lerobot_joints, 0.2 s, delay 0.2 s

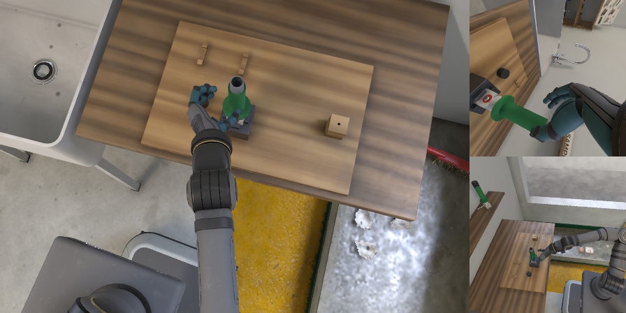R joints 103 60 106 125 -60 21 -64, 510 -66 221, 78 -27 -57, 32 95 -1, 47, tips 13 10 105, 20 69 106, 5 69 105. Torso joints 539. Base. Camera 259 -181 961, 22 8 -97, 35 -94 0
{"j1.pos": 103.1, "j2.pos": 59.8, "j3.pos": 105.8, "j4.pos": 125.2, "j5.pos": -59.9, "j6.pos": 21.5, "j7.pos": -64.2, "grip.pos": 58, "thumb_x.pos": 12.9, "thumb_y.pos": 9.6, "thumb_z.pos": 104.6, "index_x.pos": 20.4, "index_y.pos": 69.3, "index_z.pos": 105.7, "middle_x.pos": 5.3, "middle_y.pos": 69.0, "middle_z.pos": 105.5, "t1.pos": 539.5, "forward.pos": 0.0, "left.pos": 0.0, "turn_left.pos": 0.0}

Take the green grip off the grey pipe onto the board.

{"j1.pos": 98.9, "j2.pos": 59.7, "j3.pos": 101.1, "j4.pos": 122.0, "j5.pos": -61.0, "j6.pos": 19.8, "j7.pos": -64.7, "grip.pos": 49, "thumb_x.pos": 12.9, "thumb_y.pos": 14.6, "thumb_z.pos": 104.6, "index_x.pos": 20.3, "index_y.pos": 65.3, "index_z.pos": 105.7, "middle_x.pos": 5.3, "middle_y.pos": 64.0, "middle_z.pos": 105.5, "t1.pos": 539.5, "forward.pos": 0.0, "left.pos": 0.0, "turn_left.pos": 0.0}
